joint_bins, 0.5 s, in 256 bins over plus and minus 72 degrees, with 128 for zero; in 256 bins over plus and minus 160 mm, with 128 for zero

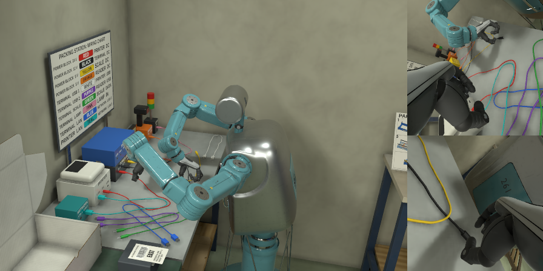R joints 127 -1 -110 95 -33 81 51, 341 28 25, -7 16 -98, -91 -42 0, 13, tips 18 27 106, 18 67 108, 7 43 74. L joints 125 76 -78 101 126 -86 -61, 484 331 196, 27 0 -96, 0 100 0, 12, tips 18 -28 106, 18 -66 107, 7 -43 74. Torso joints 142. Base. Camera -11 1639 974, 17 -90 -40, -98 -20 4

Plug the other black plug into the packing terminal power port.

124 128 124 130 125 121 130 35 128 128 128 128 128 128 128 128 128 128 128 128 128 128 128 128 32 128 128 128 128 128 128 128 128 128 128 128 128 128
